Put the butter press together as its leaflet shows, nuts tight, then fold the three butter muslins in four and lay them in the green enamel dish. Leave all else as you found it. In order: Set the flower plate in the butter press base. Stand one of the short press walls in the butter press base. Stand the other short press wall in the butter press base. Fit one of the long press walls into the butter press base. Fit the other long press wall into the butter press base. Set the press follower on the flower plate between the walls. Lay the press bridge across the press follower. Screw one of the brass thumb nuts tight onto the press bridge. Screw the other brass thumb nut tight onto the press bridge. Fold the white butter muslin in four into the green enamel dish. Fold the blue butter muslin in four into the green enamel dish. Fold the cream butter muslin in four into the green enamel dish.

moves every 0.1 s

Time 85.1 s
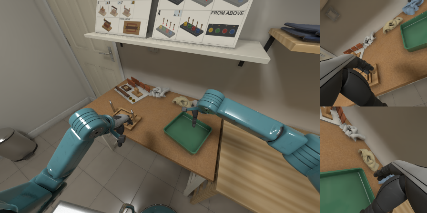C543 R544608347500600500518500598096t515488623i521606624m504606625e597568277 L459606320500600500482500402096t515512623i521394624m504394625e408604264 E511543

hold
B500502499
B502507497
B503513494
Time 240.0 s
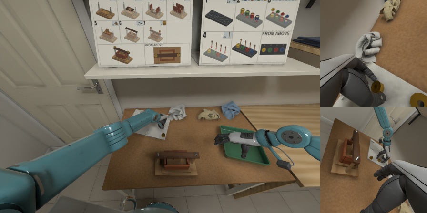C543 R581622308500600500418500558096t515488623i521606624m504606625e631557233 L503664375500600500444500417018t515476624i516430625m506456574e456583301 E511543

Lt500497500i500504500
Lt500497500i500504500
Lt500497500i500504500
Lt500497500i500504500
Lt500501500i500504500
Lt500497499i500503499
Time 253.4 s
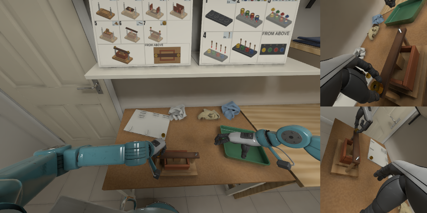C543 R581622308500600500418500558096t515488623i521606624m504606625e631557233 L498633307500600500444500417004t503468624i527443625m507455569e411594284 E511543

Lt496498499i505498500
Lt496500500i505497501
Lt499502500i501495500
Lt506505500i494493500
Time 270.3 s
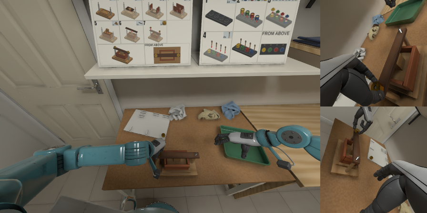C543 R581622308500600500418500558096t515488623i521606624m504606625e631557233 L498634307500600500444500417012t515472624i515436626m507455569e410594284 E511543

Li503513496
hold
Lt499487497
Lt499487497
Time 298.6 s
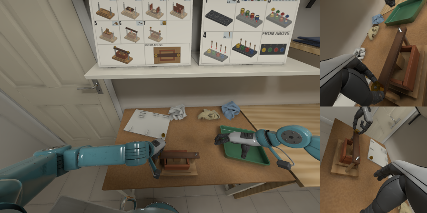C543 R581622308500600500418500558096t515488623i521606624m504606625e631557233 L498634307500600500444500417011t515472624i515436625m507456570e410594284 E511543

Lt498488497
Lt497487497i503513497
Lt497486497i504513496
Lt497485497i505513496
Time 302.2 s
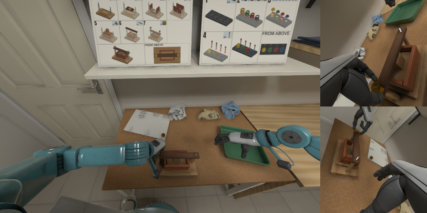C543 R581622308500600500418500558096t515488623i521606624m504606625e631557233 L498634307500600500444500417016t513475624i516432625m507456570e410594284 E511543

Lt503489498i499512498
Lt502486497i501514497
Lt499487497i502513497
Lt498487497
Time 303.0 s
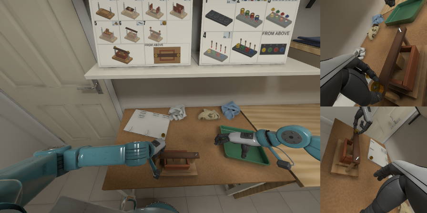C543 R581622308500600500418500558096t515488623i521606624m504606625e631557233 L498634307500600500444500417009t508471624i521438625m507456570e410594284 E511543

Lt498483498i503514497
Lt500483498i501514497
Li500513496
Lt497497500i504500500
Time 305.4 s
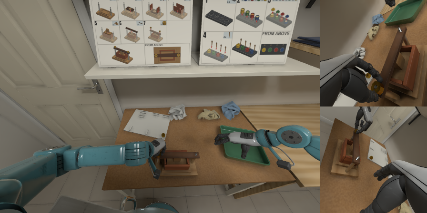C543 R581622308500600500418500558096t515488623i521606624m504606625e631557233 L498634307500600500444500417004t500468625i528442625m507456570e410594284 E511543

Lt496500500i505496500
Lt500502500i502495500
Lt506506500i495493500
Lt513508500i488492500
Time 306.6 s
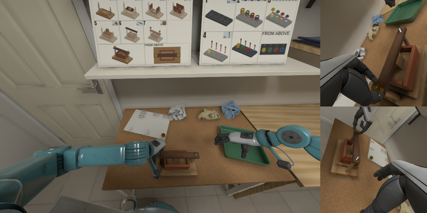C543 R581622308500600500418500558096t515488623i521606624m504606625e631557233 L498634307500600500444500417011t513472624i517436625m507456570e410594284 E511543

Lt496486497i504513496
Lt497485497i504513496
Lt498484497i503513496
Lt499483497i502514496
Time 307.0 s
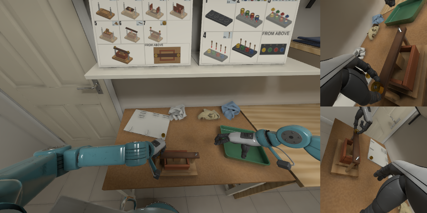C543 R581622308500600500418500558096t515488623i521606624m504606625e631557233 L498634307500600500444500417007t506470624i524439625m507456570e410594284 E511543

hold
Lt502484498i499513497
Lt496498500i504500500
Lt495500500i506497500
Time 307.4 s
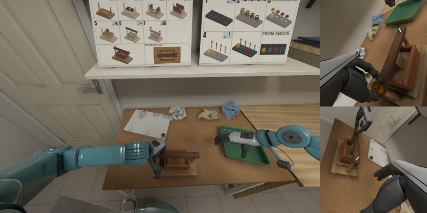C543 R581622308500600500418500558096t515488623i521606624m504606625e631557233 L498634307500600500444500417004t500468624i529443625m507456570e410594284 E511543

Lt497502500i504495500
Lt502505500i498493501
Lt510507500i491492500
Lt515507500i486493500
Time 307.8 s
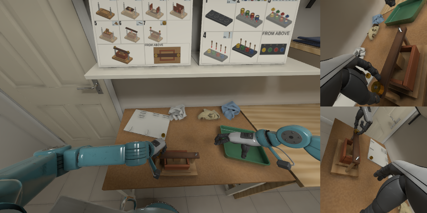C543 R581622308500600500418500558096t515488623i521606624m504606625e631557233 L498634307500600500444500417013t504473625i525434625m507456570e410594284 E511543

Lt513504499i488497499
Lt508497499i493503499
Lt504490498i498510498
Lt502486498i501514498
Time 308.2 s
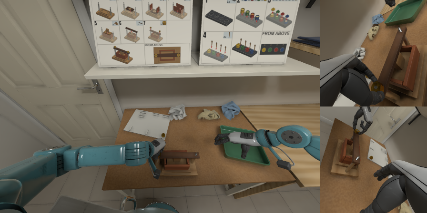C543 R581622308500600500418500558096t515488623i521606624m504606625e631557233 L498634307500600500444500417012t515472624i516435625m507456570e410594284 E511543

Lt498487497i501513497
Li502513497
L500501500t497487497i503513496
Lt497487497i504513496
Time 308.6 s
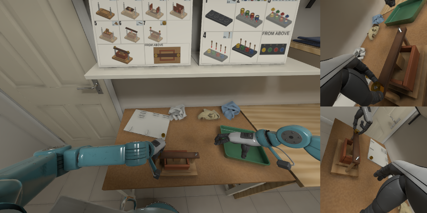C543 R581622308500600500418500558096t515488623i521606624m504606625e631557233 L498634307500600500444500417011t512472624i517436625m507456570e410594284 E511543

Lt497486497i505514496
Lt497484497i504514496
Lt498484498i503514497
Lt500483498i501514497
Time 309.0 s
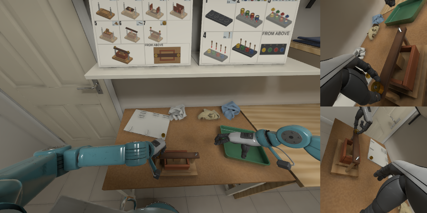C543 R581622308500600500418500558096t515488623i521606624m504606625e631557233 L498634307500600500444500417007t504470624i525440625m507456570e410594284 E511543

Lt502483498
Lt497496500i504501500
Lt495499499i505499499
Lt495500499i505497499
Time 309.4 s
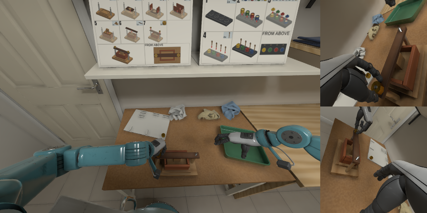C543 R581622308500600500418500558096t515488623i521606624m504606625e631557233 L498634307500600500444500417005t499469624i530441625m507456570e410594284 E511543

Lt500503500i501495500
Lt507506500i494492501
Lt513508500i487492500
Lt515506500i486495500
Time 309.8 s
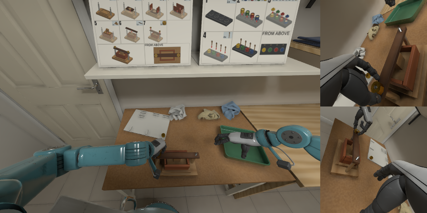C543 R581622308500600500418500558096t515488623i521606624m504606625e631557233 L498634307500600500444500417016t507475625i522432625m507456570e410594284 E511543

Lt510500499i490501499
Lt505493499i496508499
Lt502486497i500514497
Lt499486497i502514497
hold
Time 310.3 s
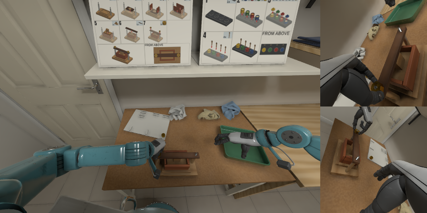C543 R581622308500600500418500558096t515488623i521606624m504606625e631557233 L498634307500600500444500417011t514472624i515436625m507456570e410594284 E511543

Lt498487497i503513497
Lt497487497i504513496
Lt497486497i505513496
Lt496485497i505514496
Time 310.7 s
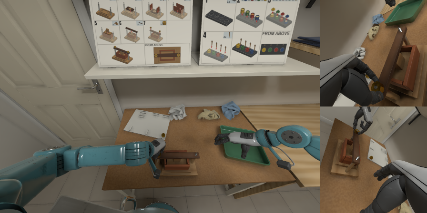C543 R581622308500600500418500558096t515488623i521606624m504606625e631557233 L498634307500600500444500417011t512472624i520437625m507456570e410594284 E511543

Lt496483497i504514496
Li502515496
Lt498483498i500513497
Lt493496500i504501501
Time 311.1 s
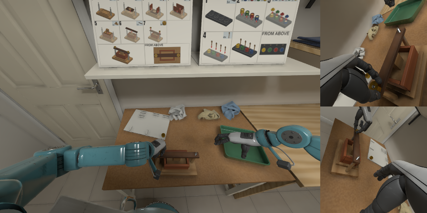C543 R581622308500600500418500558096t515488623i521606624m504606625e631557234 L498634307500600500444500417000t506466625i525447624m507456570e411594284 E511543

Lt492499499i505496501
Lt492502499i507492501
Lt496503499i503493500
Lt503506500i497492500
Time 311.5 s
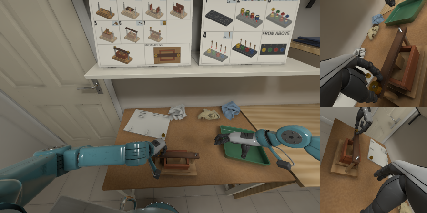C543 R581622308500600500418500558096t515488623i521606624m504606625e631557233 L498634307500600500444500417007t498469624i531439625m507456570e410594284 E511543

Lt511508500i490492500
Lt515507500i486494500
Lt512503500i488498500
Lt507496499i494505499
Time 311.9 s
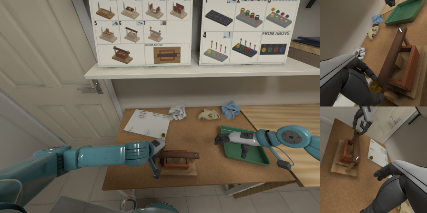C543 R581622308500600500418500558096t515488623i521606624m504606625e631557233 L498634307500600500444500417017t513476624i516431625m507456570e410594284 E511543

Lt503489498i499512498
Lt502486497i501516497
Lt498489498i502515497
hold
Lt497491498i504514496
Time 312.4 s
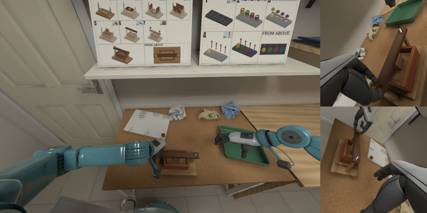C543 R581622308500600500418500558096t515488623i521606624m504606625e631557233 L498634307500600500444501417008t514468624i516434626m507456570e410594284 E511543

Lt496490498i504515496
Lt495489498i505515496
Lt495489498i504514496
Lt496489498i503512496
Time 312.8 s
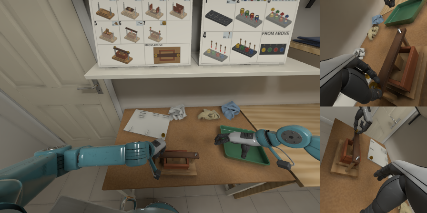C543 R581622308500600500418500558096t515488623i521606624m504606625e631557234 L498634307500600500444500417001t511465624i523443624m507456570e410594284 E511543

Lt496489498i501510497
hold
Lt490505501i506491504
Lt488508501i508488504
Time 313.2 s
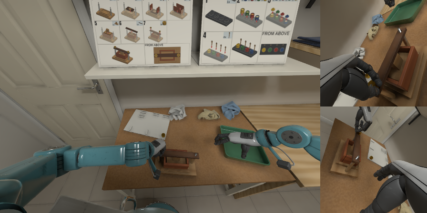C543 R581622308500600500418500558096t515488623i521606624m504606625e631557233 L498634307500600500444500417000t507461624i525450623m507456570e410594284 E511543

Lt490508500i507489503
Lt499507499i501492500
Lt508508499i493492500
Lt514509500i487492500
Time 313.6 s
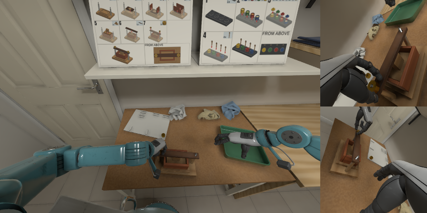C543 R581622308500600500418500558096t515488623i521606624m504606625e631557233 L498634307500600500444500417010t501471624i529436625m507456570e410594284 E511543

Lt514506500i487494500
Lt509499499i491501499
Lt505491498i497509498
Lt502486497i500515497
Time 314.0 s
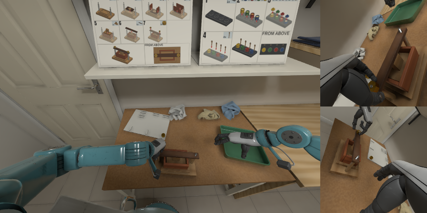C543 R581622308500600500418500558096t515488623i521606624m504606625e631557233 L498634307500600500444500417014t515473623i516432625m507456570e410594284 E511543

Lt499488498i502516497
Lt497492499
Li503511497
Lt496495499i503509497
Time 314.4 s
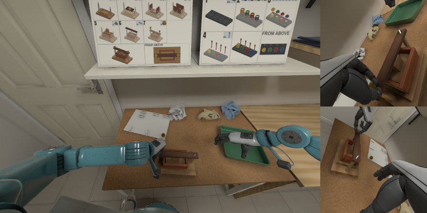C543 R581622308500600500418500558096t515488623i521606624m504606625e631557233 L498634307500600500444500417000t514464622i517441624m507456570e410594284 E511543

Lt496495499i503508498
Lt495494499i503504499
Lt495494500i503502500
Li503502500
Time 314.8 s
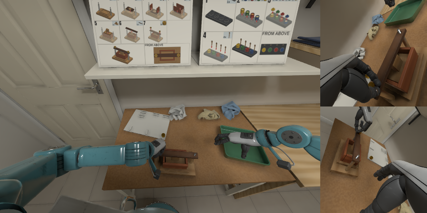C543 R581622308500600500418500558096t515488623i521606624m504606625e631557233 L498634307500600500444500417000t510460623i522450622m507456570e410594284 E511543

Lt496494500i502503500
Lt490506501i506492503
Lt489509500i508489503
Lt488509500i508489503
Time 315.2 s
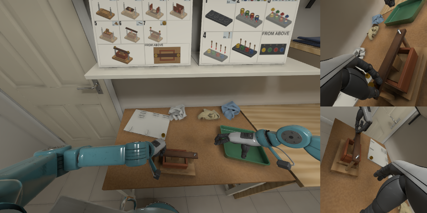C543 R581622308500600500418500558096t515488623i521606624m504606625e631557233 L498634307500600500444500417000t503464624i528444624m507456570e410594284 E511543

Lt496507500i503493501
Lt504508500i495492500
Lt512508500i488492500
Lt515507500i486494500
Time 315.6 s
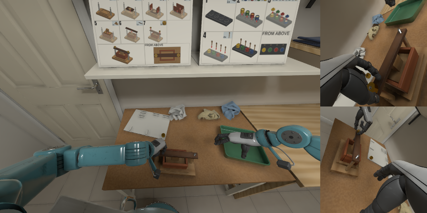C543 R581622308500600500418500558096t515488623i521606624m504606625e631557233 L498634307500600500444500417013t504473624i526434625m507456570e410594284 E511543

Lt511502500i490499500
Lt506494499i495506499
Lt503487498i500513498
Lt502486497i501514497
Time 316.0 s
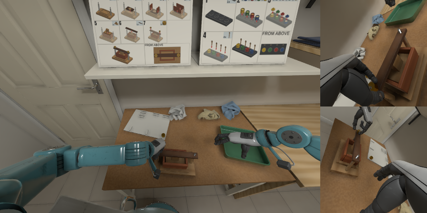C543 R581622308500600500418500558096t515488623i521606624m504606625e631557233 L498634307500600500444500417009t515470624i516437625m507456570e410594284 E511543

Lt498490497
Li502507498
Lt496497500
Lt496498500i503502499
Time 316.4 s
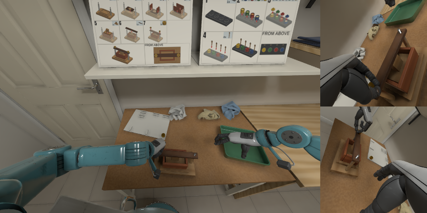C543 R581622308500600500418500558096t515488623i521606624m504606625e631557233 L498634307500600500444500417000t513460621i518447622m507456570e410594284 E511543

Lt496497500i504502499
Lt496496500i504503500
Lt496495500i503503500
Lt496495500i502503500
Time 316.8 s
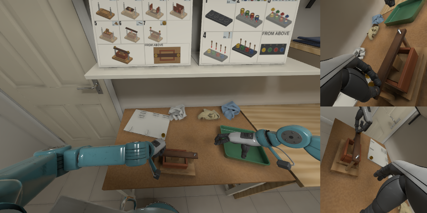C543 R581622308500600500418500558096t515488623i521606624m504606625e631557233 L498634307500600500444500417000t510459622i523450622m507456570e410594284 E511543

Li501503500
Lt489509501i507490503
L499501502t487511501i508488503
Lt489511501i507488503
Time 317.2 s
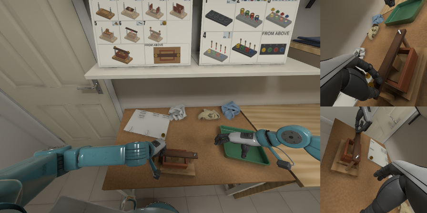C543 R581622308500600500418500558096t515488623i521606624m504606625e631557233 L498634307500600500444500417000t502464624i529444624m507456570e410594284 E511543

Lt499509500i499491501
Lt509509500i491491500
Lt515508500i486493500
Lt513504500i488497500
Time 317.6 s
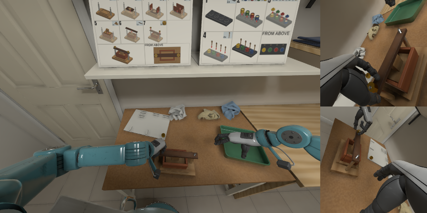C543 R581622308500600500418500558096t515488623i521606624m504606625e631557233 L498634307500600500444500417015t507475625i522433625m507456570e410594284 E511543

Lt508497499i493503499
Lt504490498i498511498
Lt502486497i501514497
Lt499488497i502512497
